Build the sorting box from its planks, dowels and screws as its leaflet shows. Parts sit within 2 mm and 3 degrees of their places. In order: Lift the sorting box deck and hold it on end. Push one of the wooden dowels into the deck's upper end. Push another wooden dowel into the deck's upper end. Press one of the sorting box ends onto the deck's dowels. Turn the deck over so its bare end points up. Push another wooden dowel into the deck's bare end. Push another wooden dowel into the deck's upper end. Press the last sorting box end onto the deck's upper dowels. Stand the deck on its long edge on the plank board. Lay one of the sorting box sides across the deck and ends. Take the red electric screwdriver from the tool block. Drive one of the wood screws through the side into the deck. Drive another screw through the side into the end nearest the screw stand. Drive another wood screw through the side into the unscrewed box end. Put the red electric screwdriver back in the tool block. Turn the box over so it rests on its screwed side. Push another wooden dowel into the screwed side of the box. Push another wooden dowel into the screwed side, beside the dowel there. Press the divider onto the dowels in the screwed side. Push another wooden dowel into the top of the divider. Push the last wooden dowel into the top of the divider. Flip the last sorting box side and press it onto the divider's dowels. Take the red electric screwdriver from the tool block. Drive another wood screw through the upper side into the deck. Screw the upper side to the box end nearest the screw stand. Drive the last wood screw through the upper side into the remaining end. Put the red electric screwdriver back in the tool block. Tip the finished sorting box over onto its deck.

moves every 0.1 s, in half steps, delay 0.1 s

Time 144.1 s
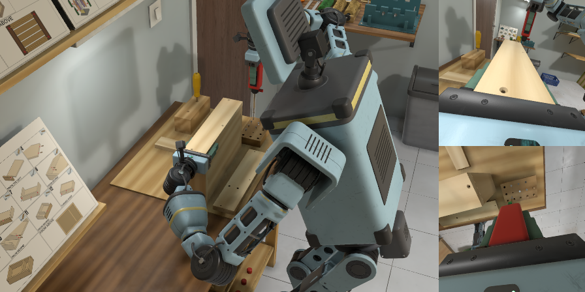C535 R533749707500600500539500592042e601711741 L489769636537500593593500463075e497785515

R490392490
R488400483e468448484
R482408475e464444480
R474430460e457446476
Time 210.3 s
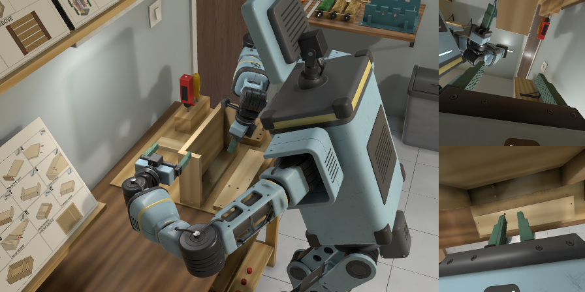C535 R514778641476597510539500592022e533722711 L467748597539500592408499539100e491740485

R537404540483500460500
R535404538483500460500
R531408540483500460500
R516416542483500462500
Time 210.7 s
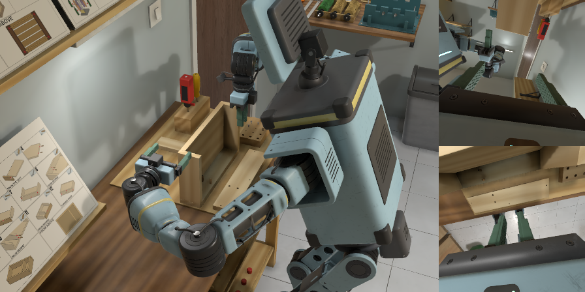C535 R520760648501600499539500592022e545714722 L467748597539500592408499539100e491740485

R498428547487500467500e522482512
R476446549490500472500e516476506
R457458550491500478500e510464498
R437474553494500483500e500458489
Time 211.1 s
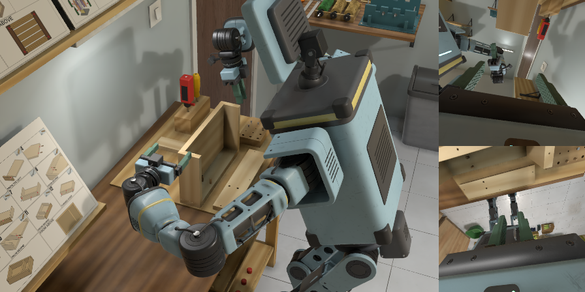C535 R519744659527596489539500592022e550710725 L467748597539500592408499539100e491740485

R421486555495500487500e491454478 Le500498500
R413492556495500490500e482450467
R409496557497500492500e467458456
R409494554498500493500e461464448
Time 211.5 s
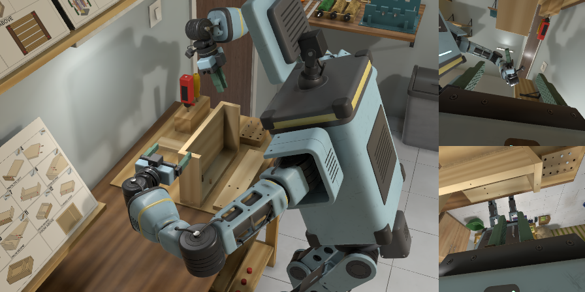C535 R504741670536592485539500592022e549700721 L467749597539500592408500539100e491740485

R411498554498500493500e451480441
R417504551498500496500e444504443
R422514545e438524443
R434532539e449532450
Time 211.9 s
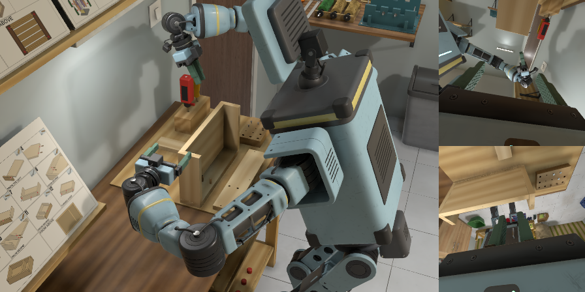C535 R483740683541590482539501592022e538696709 L467749597539500592408499539100e491740485

R445548530505498507500
R458566521508498512500
R468590514509500517540
R478602507511500521540
